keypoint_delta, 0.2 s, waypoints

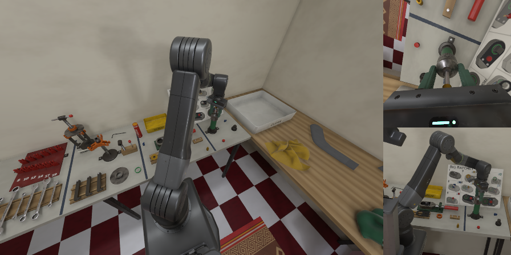R 159 552 653, 0 100 0, -77 0 64, 48. Camera 719, 0 72 69, 100 0 0

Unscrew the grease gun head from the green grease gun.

R500501500504500532498500467
